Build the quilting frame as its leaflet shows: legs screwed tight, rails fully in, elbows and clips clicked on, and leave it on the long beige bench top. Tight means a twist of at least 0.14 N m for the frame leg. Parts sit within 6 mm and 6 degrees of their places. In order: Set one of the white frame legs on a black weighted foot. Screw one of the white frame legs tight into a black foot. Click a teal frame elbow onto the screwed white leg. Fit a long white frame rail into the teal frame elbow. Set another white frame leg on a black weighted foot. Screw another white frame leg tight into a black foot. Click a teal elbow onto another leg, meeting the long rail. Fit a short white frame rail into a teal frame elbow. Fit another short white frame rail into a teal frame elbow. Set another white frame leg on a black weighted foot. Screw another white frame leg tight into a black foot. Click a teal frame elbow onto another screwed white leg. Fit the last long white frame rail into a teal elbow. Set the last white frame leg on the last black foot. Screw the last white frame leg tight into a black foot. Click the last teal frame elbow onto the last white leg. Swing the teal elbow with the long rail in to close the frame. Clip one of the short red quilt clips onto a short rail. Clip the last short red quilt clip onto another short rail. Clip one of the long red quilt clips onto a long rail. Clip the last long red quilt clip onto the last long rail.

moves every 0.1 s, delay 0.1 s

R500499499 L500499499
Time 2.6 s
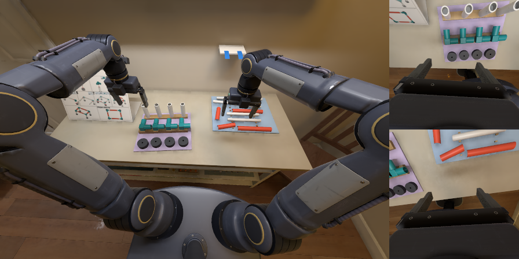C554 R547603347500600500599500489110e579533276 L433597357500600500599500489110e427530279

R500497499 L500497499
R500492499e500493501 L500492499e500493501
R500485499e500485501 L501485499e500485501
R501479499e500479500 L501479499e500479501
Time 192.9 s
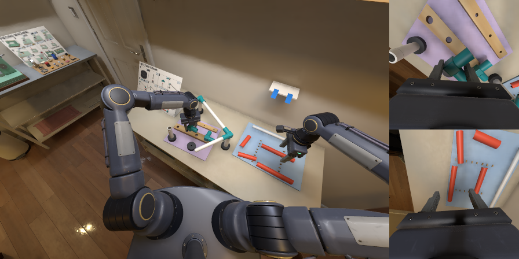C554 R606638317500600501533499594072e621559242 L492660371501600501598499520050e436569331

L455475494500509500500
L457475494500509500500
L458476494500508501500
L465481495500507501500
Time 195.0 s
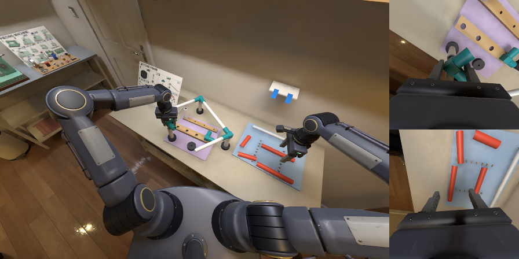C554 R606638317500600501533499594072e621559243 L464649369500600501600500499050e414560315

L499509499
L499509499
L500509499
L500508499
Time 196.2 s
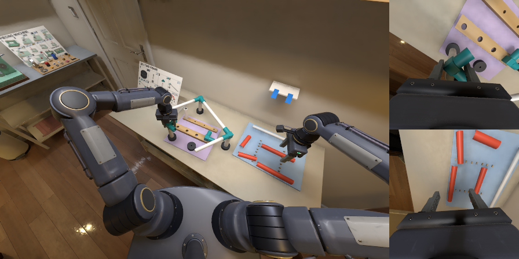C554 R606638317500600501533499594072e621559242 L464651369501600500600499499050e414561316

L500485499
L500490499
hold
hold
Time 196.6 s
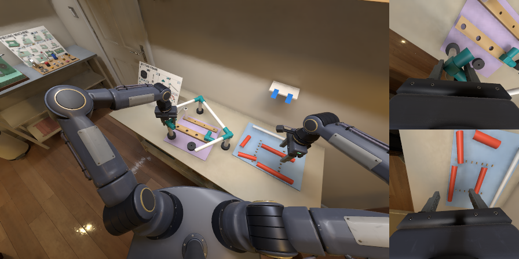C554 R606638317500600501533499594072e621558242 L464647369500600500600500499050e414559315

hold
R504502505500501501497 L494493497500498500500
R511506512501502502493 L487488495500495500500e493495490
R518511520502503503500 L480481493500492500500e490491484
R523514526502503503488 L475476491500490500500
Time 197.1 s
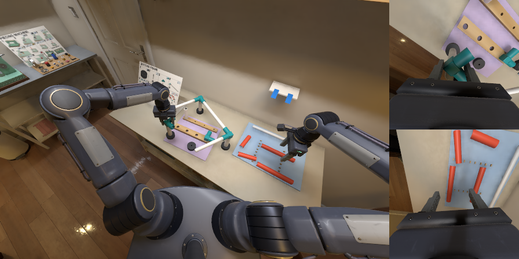C554 R608639320499600501535500594072e623561244 L461645368501600500600499503050e413557312

R527517531502504504500 L469470489500488500500
R528518533502504504494e515533524 L468470488500488501500
R530519535503505504500 L469471488500488501500
R531519536503505504494 L474475490500490500500
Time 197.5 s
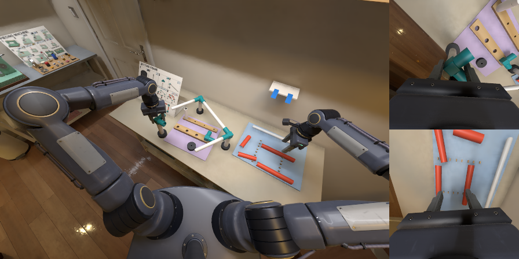C554 R619647332493600504540500592055e630572253 L449634364500600500598499519050e409550301

R531518535503505504500 L481482493500493500500
R530518535503505504495 L487487495500495500500
R530519535503505504500 L494493497
R531518536503504504495e497536535
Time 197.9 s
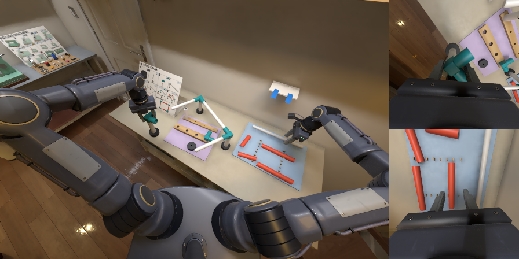C554 R632655348486599508546500589045e632586266 L441626361500600500595499531050e409545292

R530517535503504504500e492533538 L499498499
R527517531503504504500e488530540 L499498499
R519517525503504503500
R511518517
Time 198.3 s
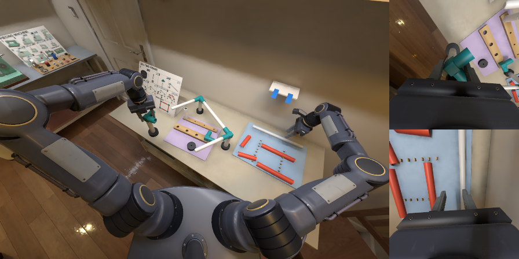C554 R645663363479597512552500586040e629599282 L440625361501600500595499531050e409544292

R504516510501501500500
R499513504
R498508501
hold
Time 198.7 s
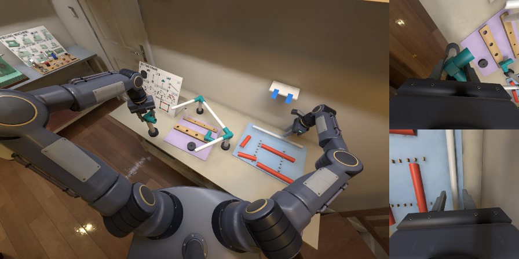C554 R647671368478597514553500585040e626606289 L440626360501600500595499531050e409544291

hold
hold
hold
R498507499
R496516500
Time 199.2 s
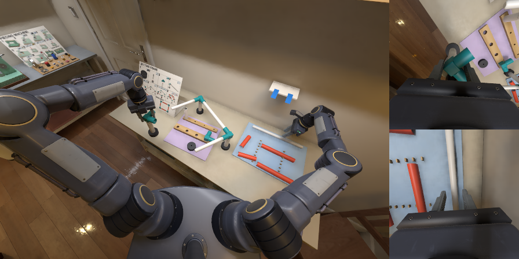C554 R647672368478597514554500584040e626606289 L440626361500600500595499531050e409544292

R495522502
R494523503
R494521502
R496515501
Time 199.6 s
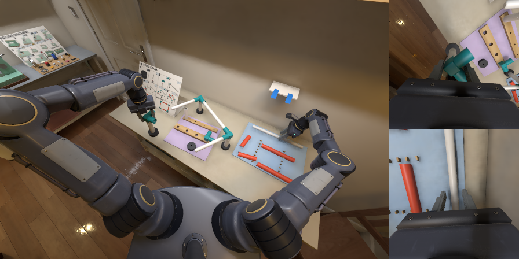C554 R645680369478597514554500584040e625611291 L440626361501600500595499531050e409544292

R498508500
hold
R499499499
R499499499501500500460
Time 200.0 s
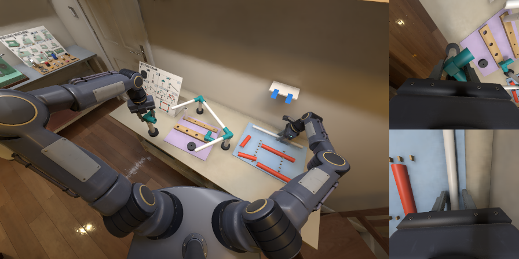C554 R644685370478597514554500584040e624613292 L440626361501600500595499531050e409544292

hold
hold
hold
hold
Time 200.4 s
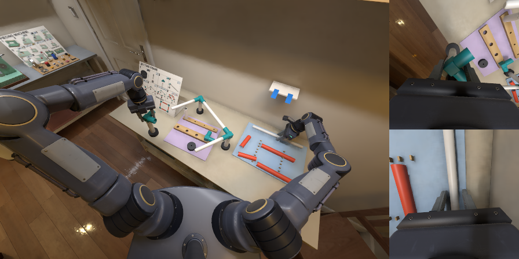C554 R644685370478596515554499584033e625613291 L440626361500600500595499531050e409544292

hold
hold
hold
R499490499
R498481498500501500500
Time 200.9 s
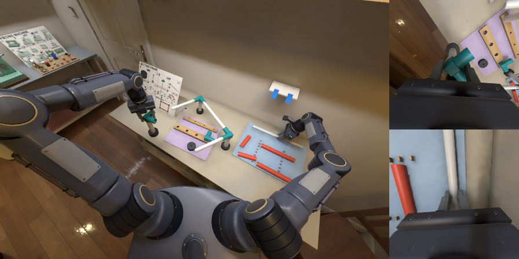C554 R644685370478596515554499584020e625613291 L440626361501600500595499531050e409544292

R494473494500503500500e508485487
R488471489500507500500e513482480
R480475483500512500500
R472481477500516501500
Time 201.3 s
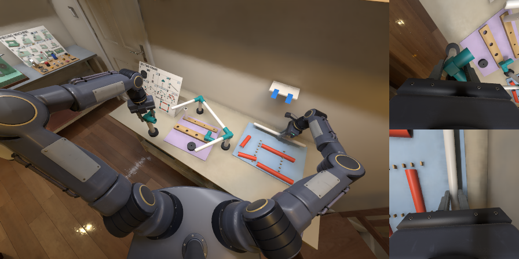C554 R642675368479597516558499581020e628606285 L440626360500600500595499531050e409544291

R469485474500517501500
R468486474500518501500
R469486475500517501500
R468484475500518501500e500472475
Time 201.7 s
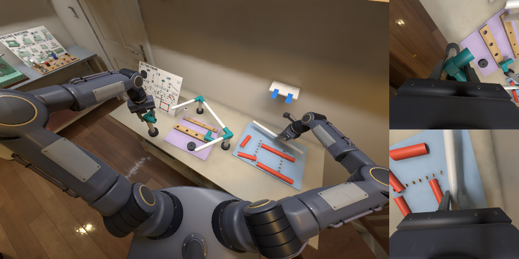C554 R630668358484597520576499565020e633594269 L440625361500600500595499531050e409544292

R468483477500518501500
R468482479500518501500
R468480481500518501500
R468479482500517501500
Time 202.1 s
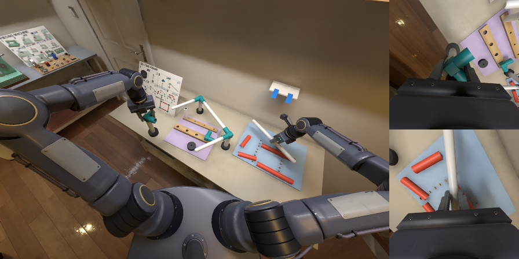C554 R616661348489596524591499542020e632580260 L440625361500600500595499531050e409544292

R468478485500518500500e486468495
R469477488499518500500
R470475494499517501500
R472473499500518501500
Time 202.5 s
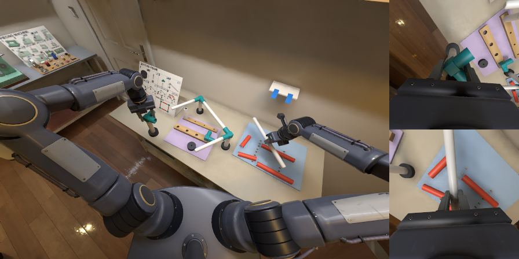C554 R603653342496596526599499516020e625566257 L440626361500600500595499531050e409544292

R476473504500517500500
R479474507500516500500
R484478509500512501500
R490485507500508500500
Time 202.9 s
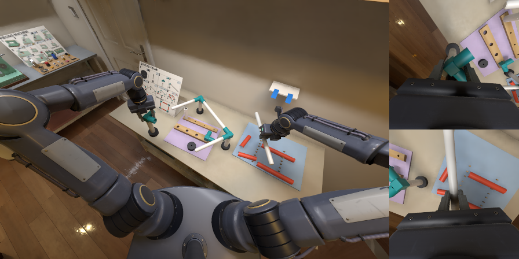C554 R592642344503597526600500491020e617554261 L440626361500600500595499531050e409544292

R496493503500504500500
hold
hold
R500499499501500500500
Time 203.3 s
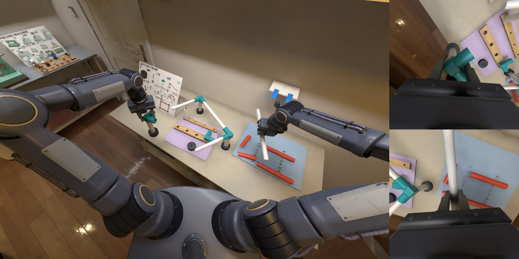C554 R589638346504597525599500483020e615552263 L440626361501600500595499531050e409544292

hold
B500501500
R500499499 B501506497
B503513492
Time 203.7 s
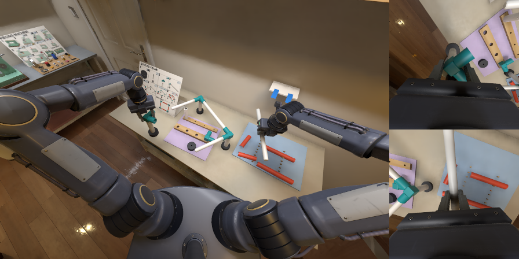C554 R589638346504596526599500483020e615552263 L440626361501600500595499531050e409544292

B504521487
B505528484
B507534480
B509540476
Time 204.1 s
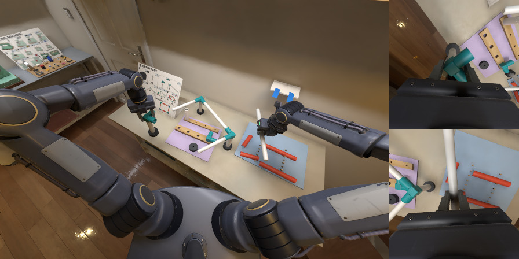C554 R589638346504596526599500483020e614552263 L440626361500600500595499531050e408544292

B510546472
B511551468
B512556465
B514561463
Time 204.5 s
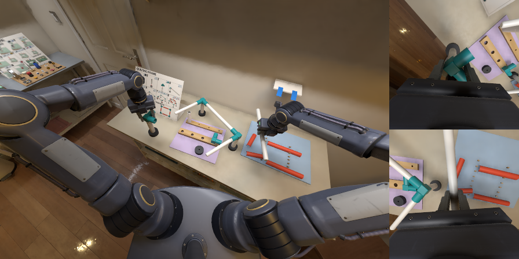C554 R589638346504596526599500483020e615552263 L440626361500600500595499531050e408544292

B515564461
B515566460
B515568458
B516570457
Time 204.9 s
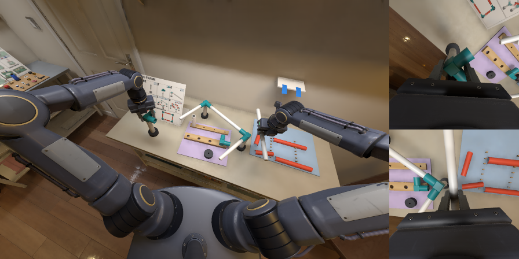C554 R589638346504596526599500483020e615552263 L440626361501600500595499531050e409544292

B516572456
B516571457
B516572456
B516569458
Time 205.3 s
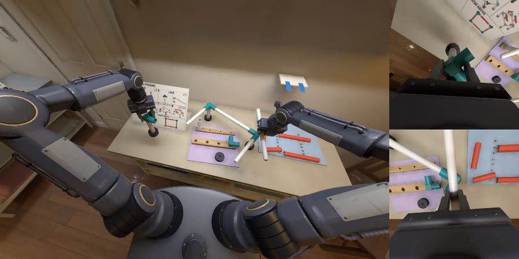C554 R589638346504596526599500483020e615552263 L440626361501600500595499531050e409544292

B516569458
B515565460
B514562462
B512557465
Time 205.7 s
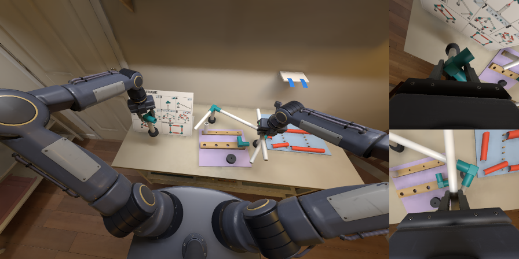C554 R589638346504596526599500483020e615552263 L440626361501600500595499531050e409544292

B511551469
B510547471
B509543474
B508537478
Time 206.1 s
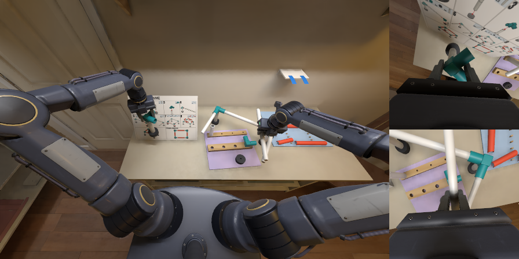C554 R589638346504596526599500483020e615552263 L440626361501600500595499531050e409544292

B506529482
B505523485
B503515491
B502509495
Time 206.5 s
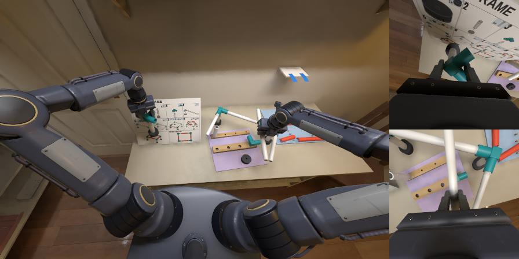C554 R590638346505596526599500483020e615552262 L440626361501600500595499531050e409544292

hold
hold
hold
R492500497500497500500 L497505494
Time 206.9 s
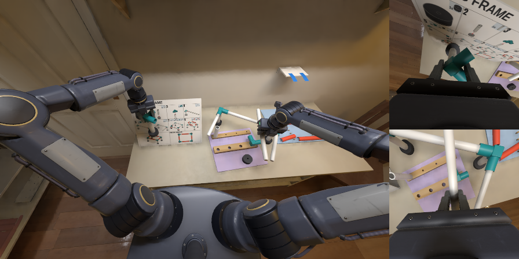C554 R589638346504596526599500483020e615552263 L440626361501600500595499531050e409544292

R481501494500494500500 L491514488
R469503491500489500500 L485523481
R461504488500486500500 L482529477500499500500
R454505487500484500500e499503513 L481534474
